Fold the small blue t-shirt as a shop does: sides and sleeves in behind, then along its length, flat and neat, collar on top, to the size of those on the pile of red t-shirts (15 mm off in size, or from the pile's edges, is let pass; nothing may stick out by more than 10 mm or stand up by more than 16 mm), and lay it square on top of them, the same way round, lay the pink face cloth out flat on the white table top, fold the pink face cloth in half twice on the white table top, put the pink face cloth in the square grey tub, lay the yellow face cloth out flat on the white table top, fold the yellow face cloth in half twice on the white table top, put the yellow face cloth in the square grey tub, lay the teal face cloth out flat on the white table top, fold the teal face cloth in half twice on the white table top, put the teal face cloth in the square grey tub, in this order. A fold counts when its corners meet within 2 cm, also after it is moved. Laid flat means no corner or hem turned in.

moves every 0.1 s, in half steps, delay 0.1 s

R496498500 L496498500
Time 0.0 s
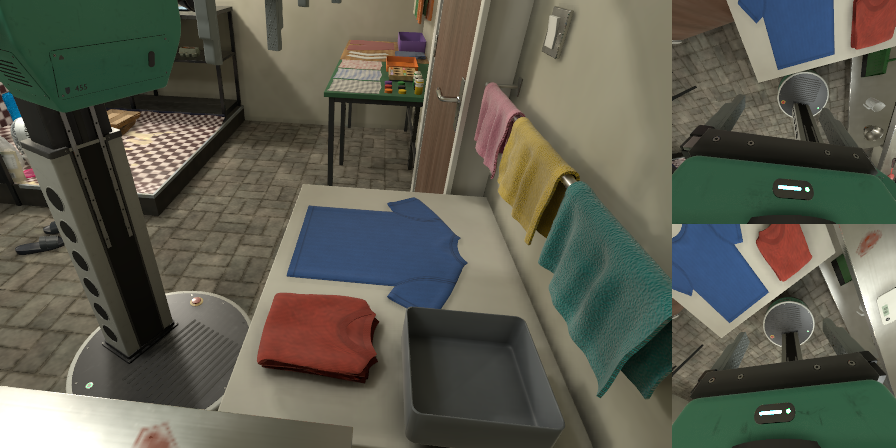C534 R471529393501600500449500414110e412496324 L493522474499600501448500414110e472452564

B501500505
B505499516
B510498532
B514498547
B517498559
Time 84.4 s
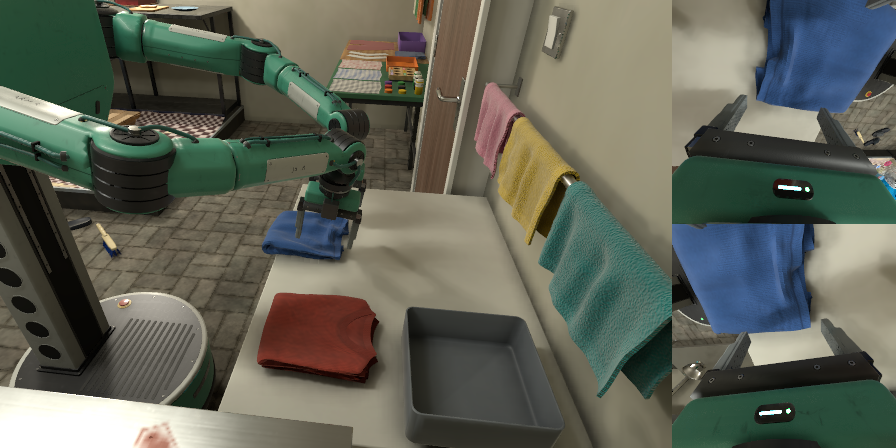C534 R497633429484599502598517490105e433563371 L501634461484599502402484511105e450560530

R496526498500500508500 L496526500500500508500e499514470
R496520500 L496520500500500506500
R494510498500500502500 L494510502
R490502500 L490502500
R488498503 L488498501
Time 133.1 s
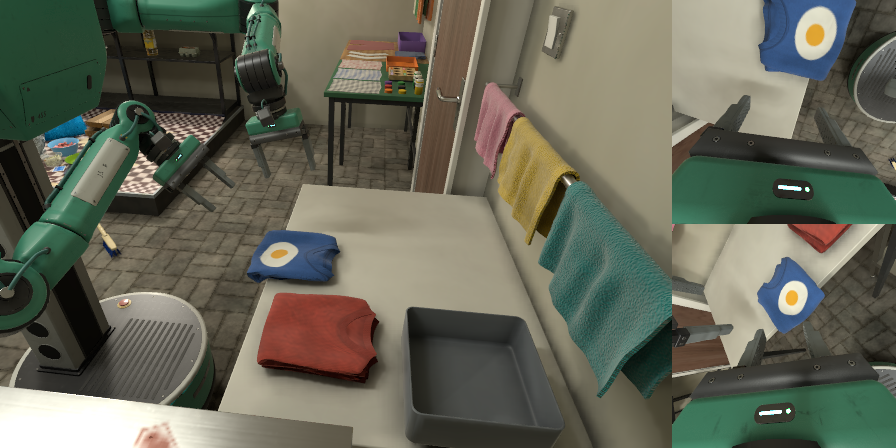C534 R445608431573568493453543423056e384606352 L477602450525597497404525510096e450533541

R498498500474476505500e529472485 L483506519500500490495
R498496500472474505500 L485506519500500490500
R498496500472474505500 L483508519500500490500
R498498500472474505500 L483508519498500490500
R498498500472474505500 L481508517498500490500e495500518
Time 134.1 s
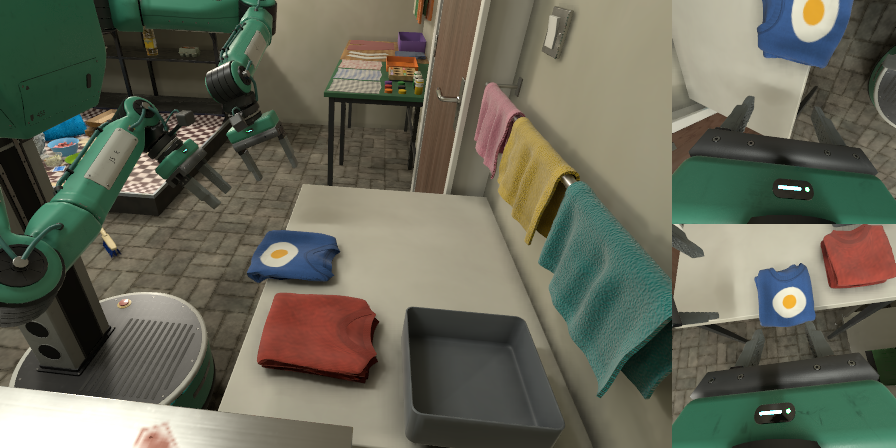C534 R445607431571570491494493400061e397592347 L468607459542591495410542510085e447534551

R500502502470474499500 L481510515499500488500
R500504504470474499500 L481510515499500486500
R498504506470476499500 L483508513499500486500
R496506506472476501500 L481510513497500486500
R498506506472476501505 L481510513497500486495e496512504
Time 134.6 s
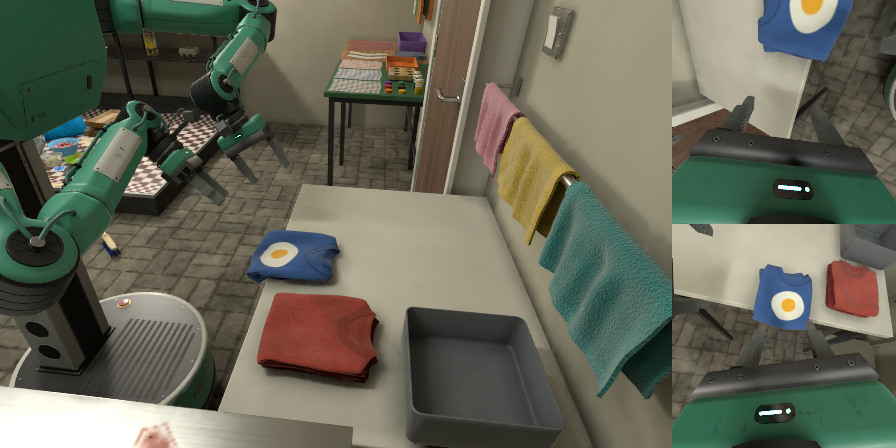C534 R445609432573567489515468406061e404586347 L464610462552586495415552509085e446537554

R498510508472476499500 L481512513499500486500e498510504
R498510508472476499500 L482512511499500486500e498514502
R498512508472476499500 L482512511499500486500e498516502
R500510508472478499500 L482510511499500488500
R498512508474478501500 L482512511499500488500
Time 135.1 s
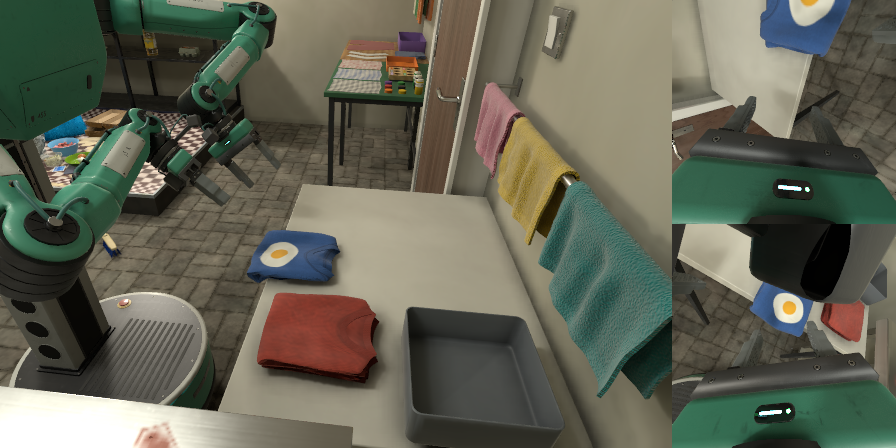C534 R445612434576564488536444425066e409581348 L459613465563577493423563508080e445541555

R498512510474478501500e522478509 L482512511499500488500
R498512510474478499500 L482512509499500488500
R500512510476480499500 L484510509497500488500
R498512508478480501500 L484512509497500488500
R498512510478480501500 L484510509499500488500
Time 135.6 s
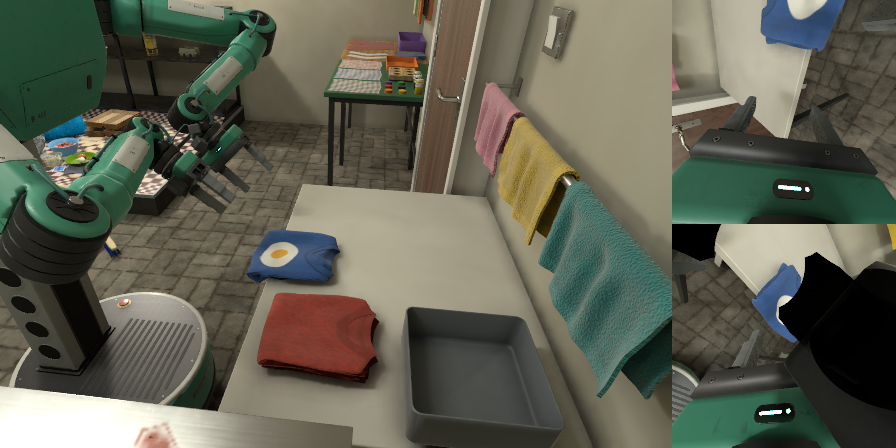C534 R445615436578561488547430446066e414577351 L456616468570571492429570507080e445546555

R498512510478482499500 L484510507500500490500
R500510508478482499500 L484510507500500490500
R498510508480484501500 L486508505500500490500
R498510508482484501500 L486508505500500492500
R498510508484484499500e515484513 L486508505500500492500
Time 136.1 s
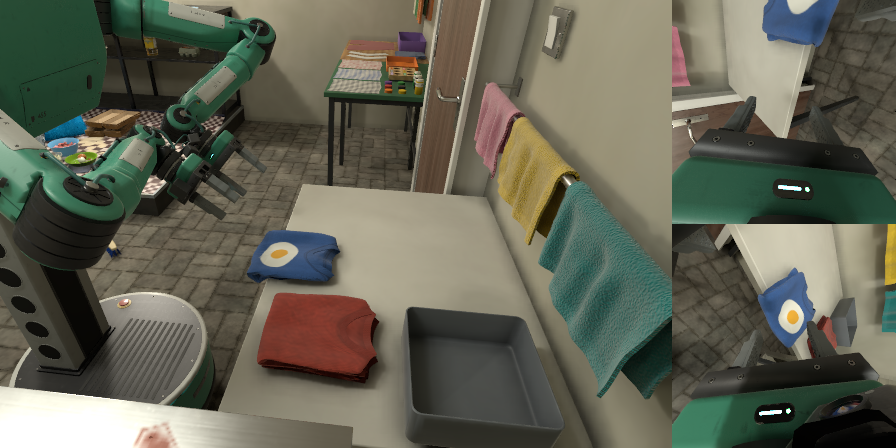C534 R445619439580559489555421472066e418574354 L452620470577563492437577507080e444551554

R498510508484486499500 L488508505500500492500
R498510508484488501500 L488508503500500492500
R498508506486488501506 L490506502500500494492
R498506504488490501500 L490506502500500494500
R498506504490492500500 L492504502
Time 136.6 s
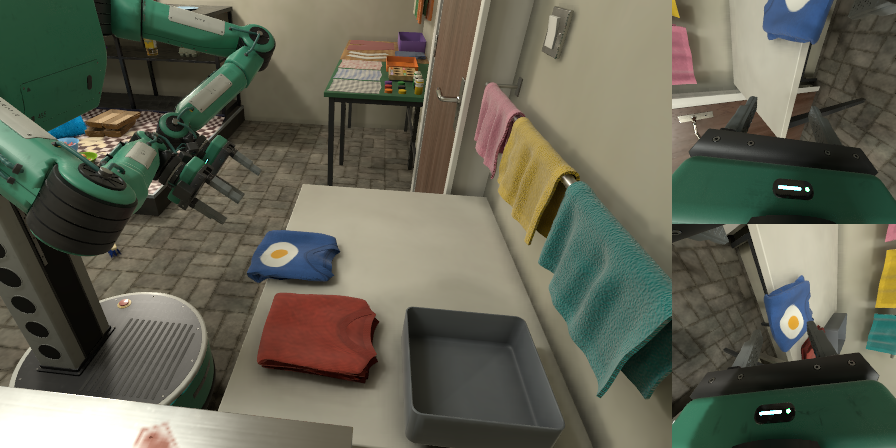C534 R446622441581558491557418490072e421571358 L450622471581558491442581506072e443555553

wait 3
L498498500
hold
L498498500500500498500
Le504494496
hold
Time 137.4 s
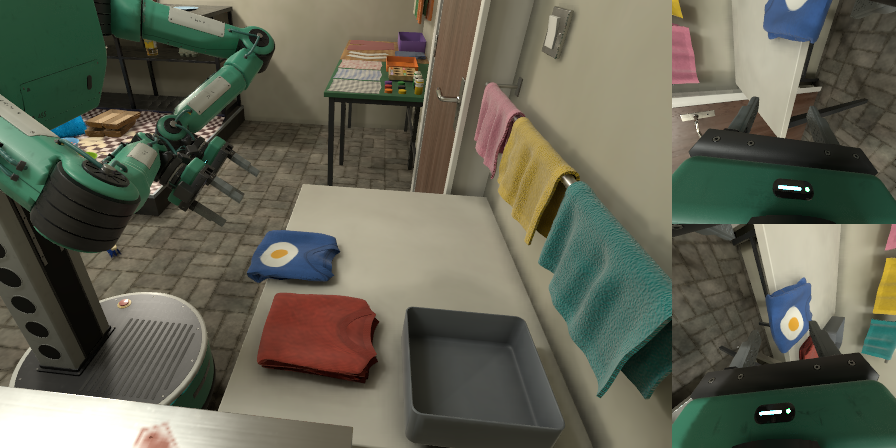C534 R446622441581558491557418494072e422570359 L449622471582557491443582506072e443556552

hold
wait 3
L498498498
R498500500
hold
hold
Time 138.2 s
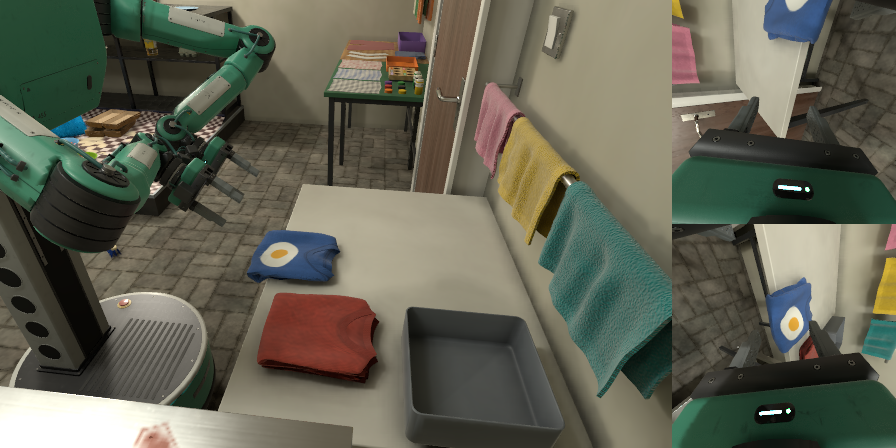C534 R446623441581558491557418494072e422570359 L449622471582557491444582506072e443556552

hold
B500494500
B502480500
B503464500
B504454500
B503451500
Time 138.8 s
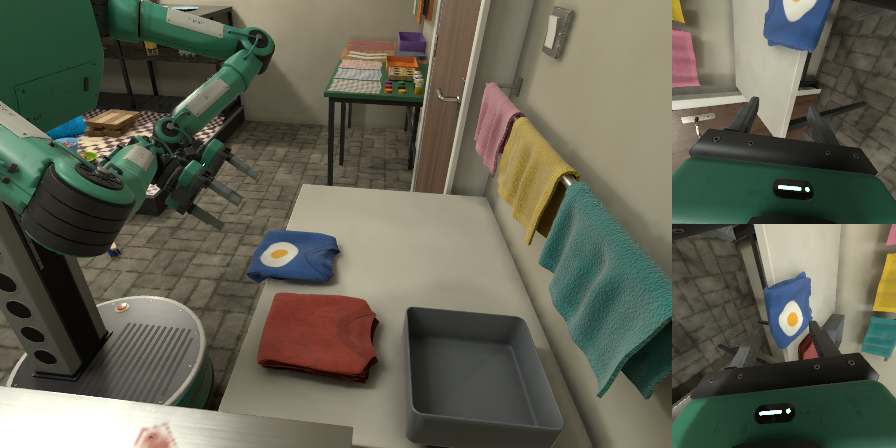C534 R445622438581558491557418495072e421570351 L449622467582557491444582506072e443556544

B503457500
L498500508 B502471500
hold
hold
hold
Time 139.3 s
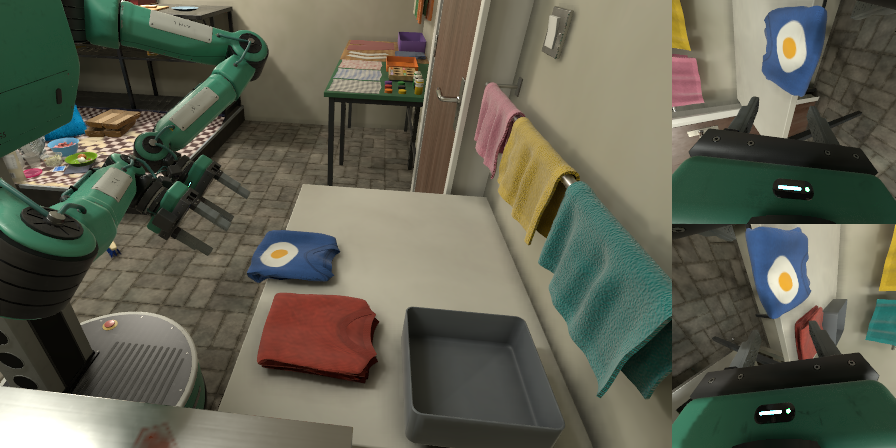C534 R445623414581558491557418494072e421570333 L448622444582557492444582506072e443556526

hold
L498498492500500500500
hold
R498498500
L498498502
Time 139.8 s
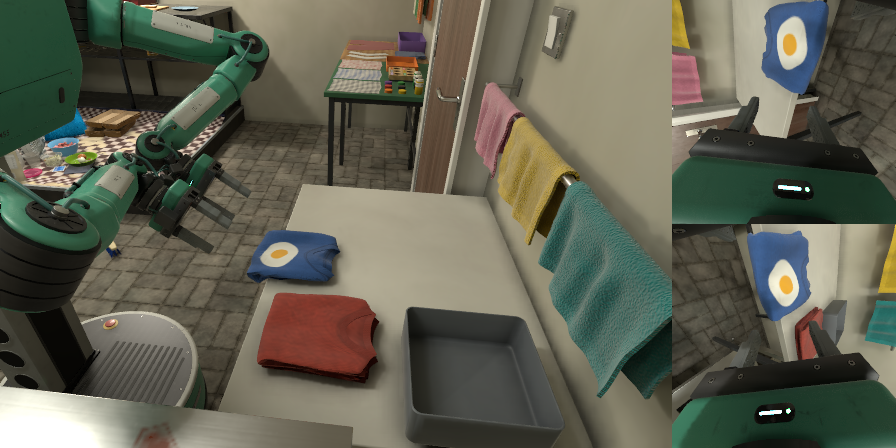C534 R445623416581558491557418494072e421570333 L448623445582557491443582506072e443556526

hold
hold
R498500500 L498500498
R502508500500500498500 L500510498500500498500
R508520500500500496500 L504520496500500496500
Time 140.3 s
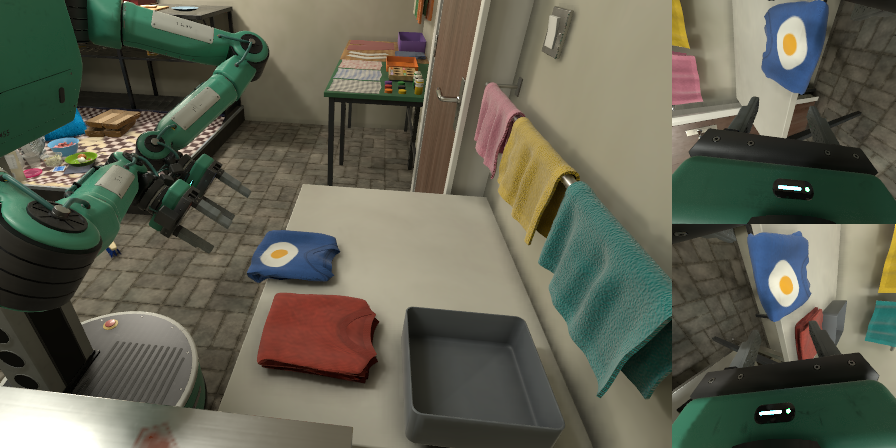C534 R445623416581558491557418494072e421570334 L448623445582557491444582506072e443556526

R512528499500500494500 L508530494500500494500
R516532499500500494500 L512536491500500494500
R520536499500500492500 L516538491500500492500
R524536499500500490500 L520538491500500492500e499518482
R528536499500500490500 L524536491500500492500e497520482
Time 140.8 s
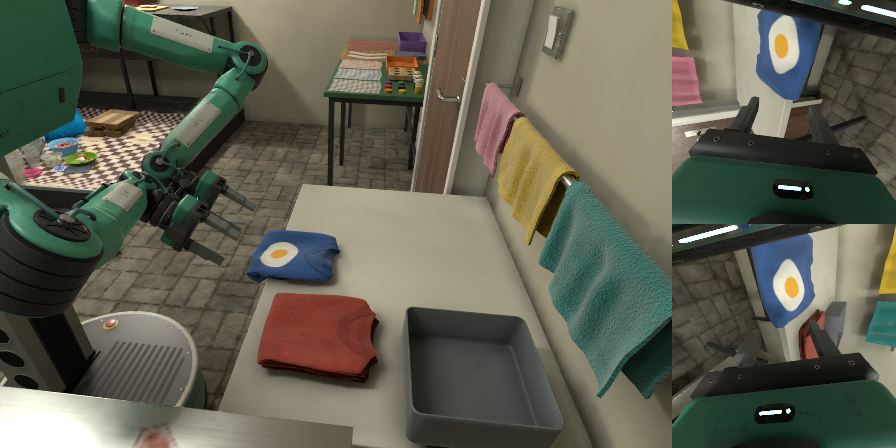C534 R450631416585552491552415494072e420574335 L452632444585552491448585505072e442562524

R532532499500498492500 L526534491500500492500e490530494
R534528496500498492500 L528530493500500492500e482538507
R534522496500500492500 L532524495500500492500
R536520496500500494500e504498508 L534520496
R538516496 L536516496
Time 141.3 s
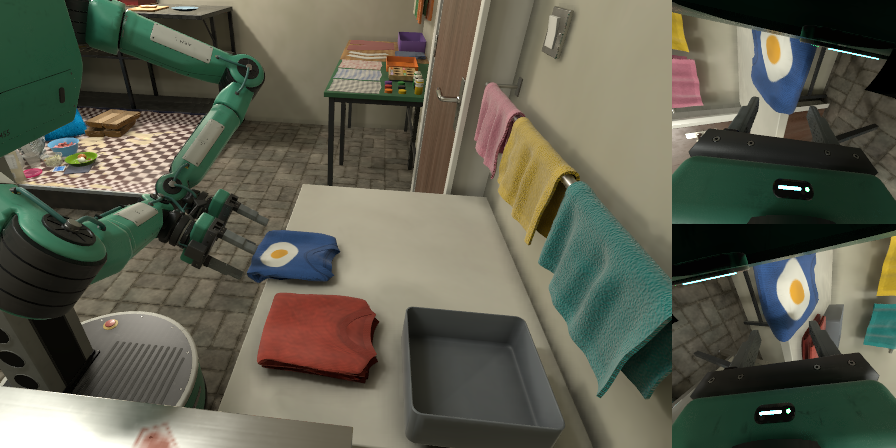C534 R458639415588546491546411495072e419576336 L459640442588546491454589505072e439569522

R538512496 L536510496
R534508496500500500497 L534506496
R530504497 L530504497
R524502497 L524502499
R512500497 L514500499
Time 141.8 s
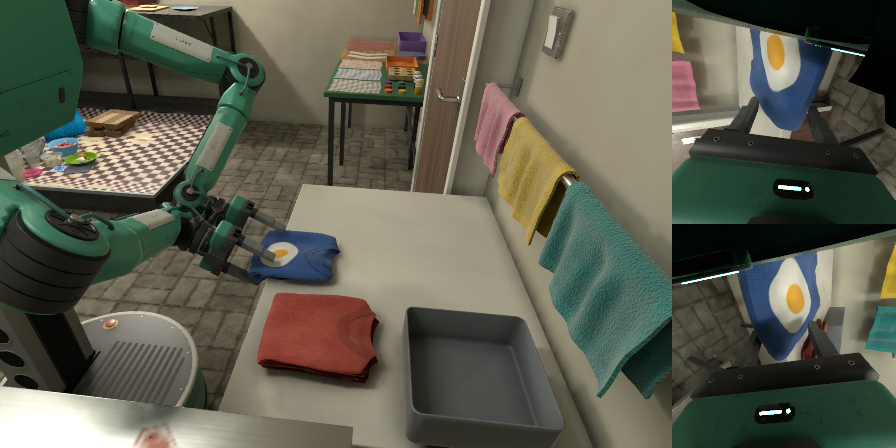C534 R468642414589545491545411495069e420575337 L469643441588546491455589505072e439568522

L504498500500500498500
R498498500
hold
hold
R498498500
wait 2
R496500500500500500494 L496500500500500500491
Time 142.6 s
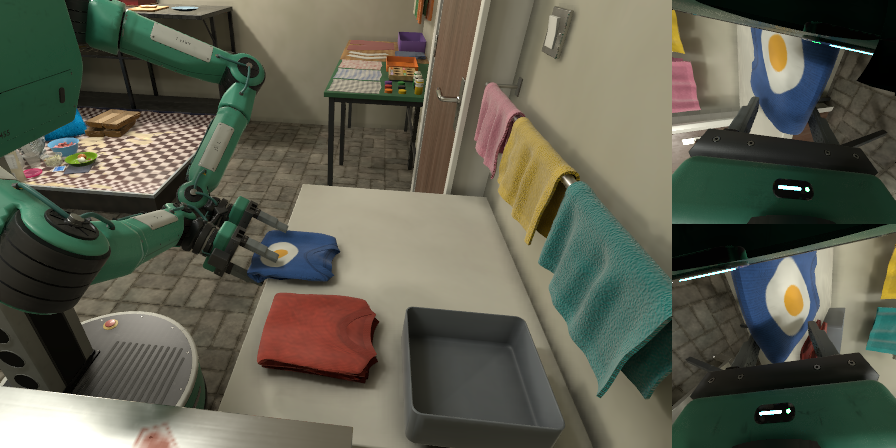C534 R470642414589545491545411495069e420575337 L470643440589545491455589505072e439568521

R494502500500500500487 L494502500500500500484
Le502498498
R496500500500500500493 L496500500500500500492
R494498500 L496498500
R494496500500500500492 L494498500500500500494
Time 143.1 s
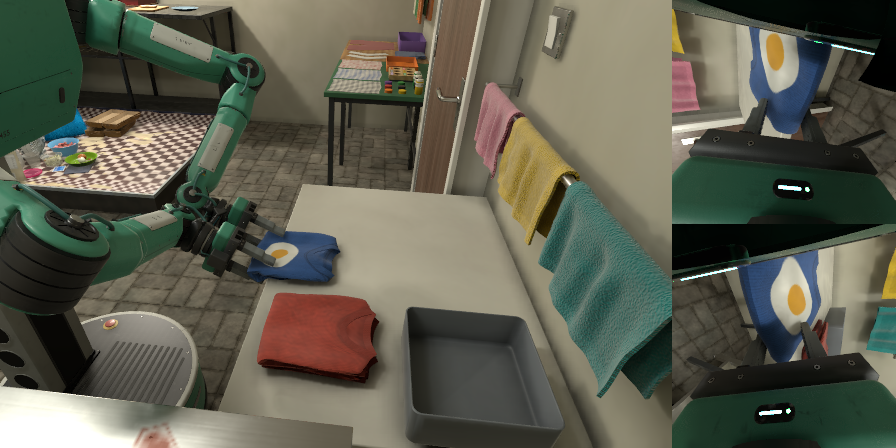C534 R469643414589545491545411495049e420575337 L470644441589545491455589505048e440568521

R494496500 L494496500
R496496500500500500493 L494496500500500500492
R494496500 L494496500
R494496500500500500493e504494504 L494496500500500500493
R494496500 L494496500
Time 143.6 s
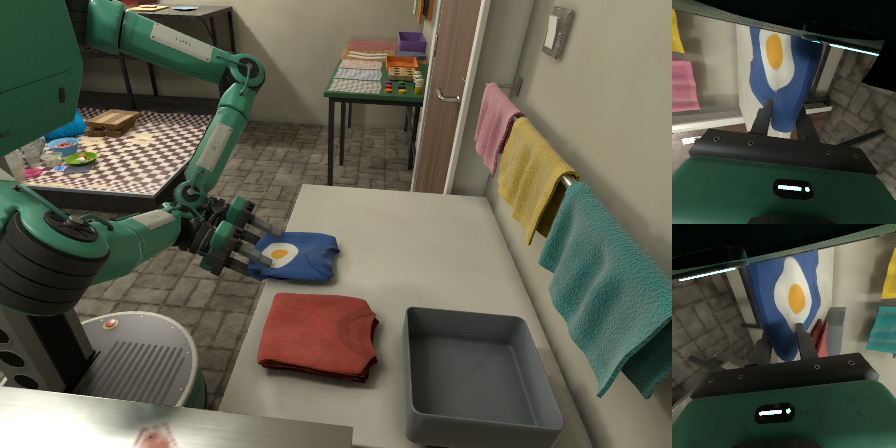C534 R468642414589546491545411495027e420575337 L468643441589545491455589505027e439568521

R496496500500500500493 L494496500500500500493
R494496500 L494496500
R494496500500500500493 L494496500500500500493
hold
R496498500500500498493 L496498500500500500493
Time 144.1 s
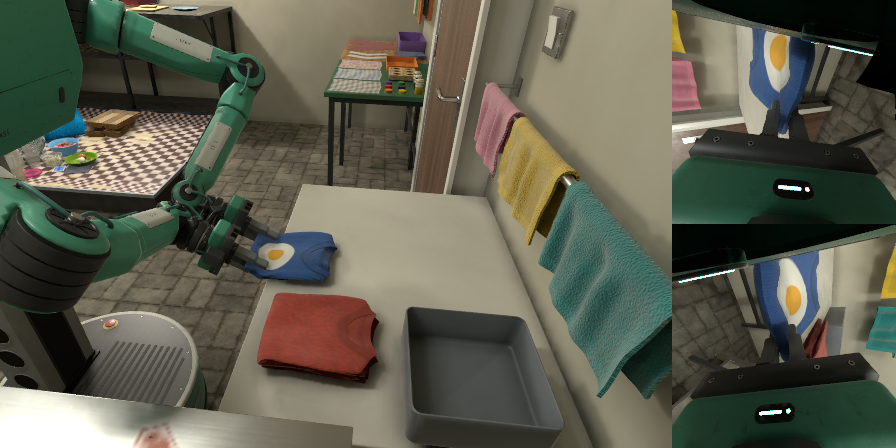C534 R467642415588546491545411495014e420575337 L467643441589546491455589505013e439568522

R494498500500500498493 L494500500500500500493
R494500500
hold
hold
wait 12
R498490500500500504500 L498490500500500502500
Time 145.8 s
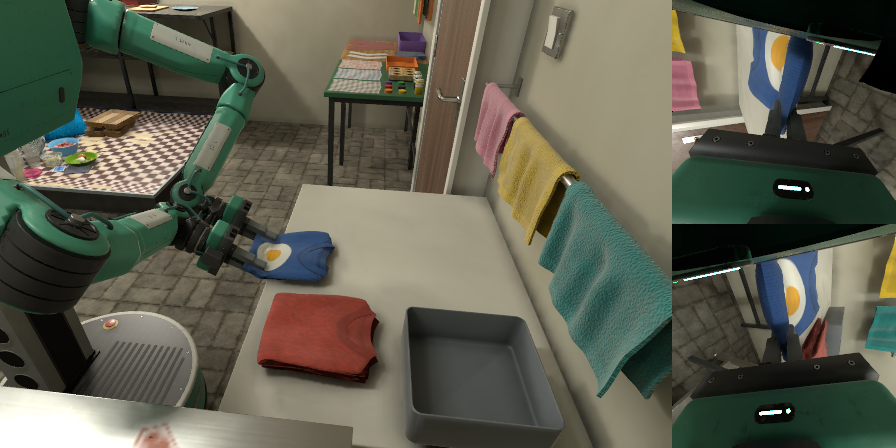C534 R466642415589545491545411495009e420575337 L467643441589546491455589505009e439569522

R498480500500500506500 L498480500500500504500
R500474498500500506500 L500474500500500506500
R500474498500500506500 L500472500500500508500e508474508
R502470498500500508500 L502470502500500508500e510470508
R504468498500500508500 L502470500500500508500
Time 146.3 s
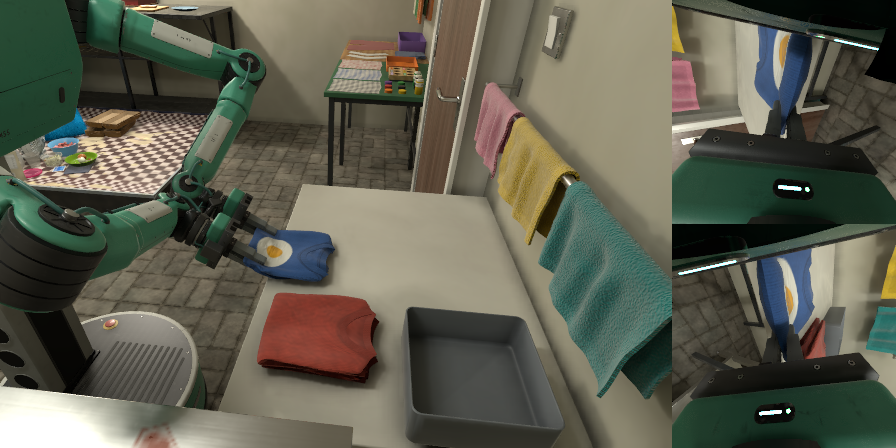C534 R466638414587549491548413495008e421572335 L467639441587549491452587505009e440565523

R502468498500500508500 L502470500500500508500
R502468498502500510500 L502468500502500510500
R504466498503500512500e510466490 L504464502503500512500
R506466498501500514500e510466492 L506464500501500514500
R508464500501500516500e508468490 L508464500501500514500
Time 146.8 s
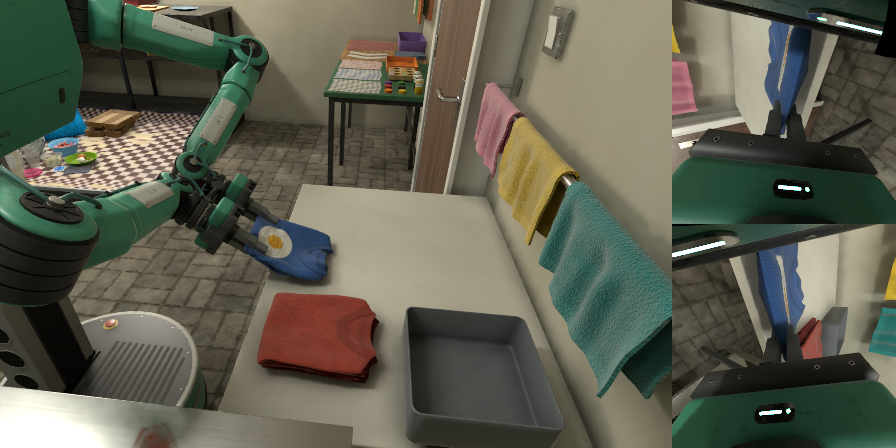C534 R467630414582557492556418494008e422566332 L468631441582557492443582506009e442558526

R510464498503500516500e505468488 L508464500503500516500
R512462497503500516500 L512462499501500518500
R512462497501500518500 L514462499501500518500
R514460497501500520500 L514462499503500518500
R518460497503502520500 L516460499503500518500e506454506
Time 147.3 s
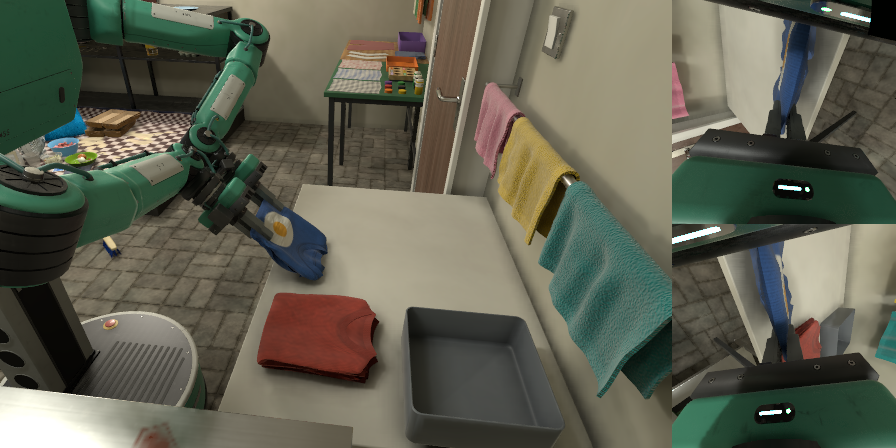C534 R470620414572569493568427493008e424557329 L471621441572569492432573507009e443548530

R518462497503502520500 L518460499501500520500
R518460497501500518500 L518458499501500520500
R518456497501498518500 L518458497503500520500
R520456495503500518500 L518456495503500518500
R520456493503500518500 L520454495503500518500
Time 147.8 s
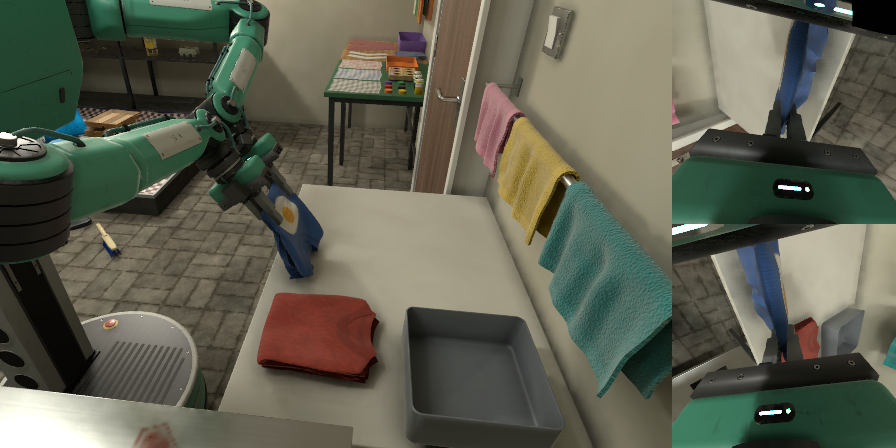C534 R475611413561579493579439492008e426548327 L476612441561579493421561508009e444536532

R522454491501500518500 L520454493501500518500
R522452489501500516500e504464496 L522454489501498516500
R521454487503500516500e502466494 L521454487501500516500
R523458485503500516500 L521458485503500518500
R523466483501500516500 L521464483503500516500
